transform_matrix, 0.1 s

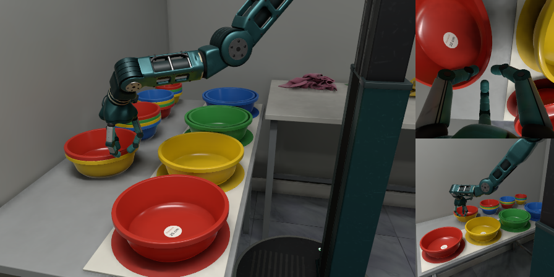R 558 233 94, 7 -5 -100, -84 53 -8, 28, tips 0 -22 152, 19 11 152, -19 11 152. Base. Camera 119 992 495, 22 -89 -40, -97 -24 -1
matrix: -0.534 -0.842 0.071 0.558 -0.845 0.532 -0.047 0.233 0.002 -0.085 -0.996 0.094; gripper: 0.028; thumb: 0.000 -0.022 0.152; index: 0.019 0.011 0.152; middle: -0.019 0.011 0.152
base: 0.000 0.000 0.000

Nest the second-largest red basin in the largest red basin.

matrix: -0.534 -0.842 0.072 0.558 -0.845 0.532 -0.045 0.233 0.000 -0.085 -0.996 0.083; gripper: 0.019; thumb: 0.000 -0.017 0.152; index: 0.015 0.009 0.152; middle: -0.016 0.010 0.152
